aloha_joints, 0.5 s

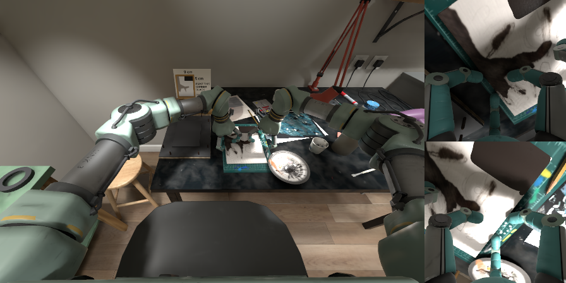R joints 82 39 -90 78 -113 90 -80, 575 -224 757, 0 21 -98, 1 -98 -21, 46, tips 0 -31 133, 27 17 133, -27 17 132. L joints 83 2 -92 62 -115 88 -56, 572 -74 756, 0 -20 -98, 2 -98 20, 47, tips 0 31 133, 26 -17 132, -27 -17 132. Torso joints 243. Base. Head 0 47. Camera 106 -2 1278, 68 0 -74, -1 -100 0
[1.444, 0.036, -1.611, 1.079, -2.014, 1.537, -0.970, 0.33, 0.000, 0.031, 0.133, 0.026, -0.017, 0.132, -0.027, -0.017, 0.132, 1.429, 0.683, -1.576, 1.368, -1.964, 1.578, -1.392, 0.33, 0.000, -0.031, 0.133, 0.027, 0.017, 0.133, -0.027, 0.017, 0.132, 0.243, 0.000, 0.000, 0.000, -0.008, 0.824]

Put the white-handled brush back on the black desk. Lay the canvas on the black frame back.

[1.425, 0.084, -1.569, 1.138, -2.004, 1.491, -0.954, 0.32, 0.000, 0.031, 0.133, 0.027, -0.015, 0.133, -0.027, -0.015, 0.134, 1.413, 0.699, -1.538, 1.362, -1.914, 1.559, -1.418, 0.32, 0.000, -0.031, 0.133, 0.027, 0.015, 0.133, -0.028, 0.014, 0.132, 0.243, 0.000, 0.000, 0.000, -0.010, 0.824]
